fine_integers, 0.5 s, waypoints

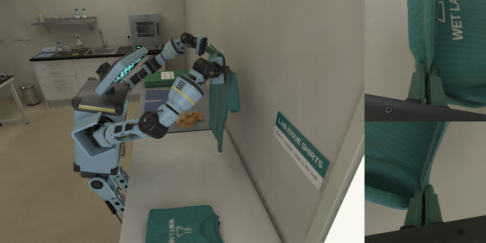R 668 -189 689, 70 64 -33, 0 46 89, 3. L 672 202 691, 70 -64 -31, -11 33 -94, 4. Base. Camera 363 -1228 1042, 6 86 -50, 100 -9 -3
66800,-18896,68917,5068,20789,12628,288,67233,20235,69118,-6963,20527,-13806,392,0,0,0

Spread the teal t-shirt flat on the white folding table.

68234,-19345,58811,6364,20798,11392,406,68561,20068,59193,-8518,20274,-12551,311,-5,11,1
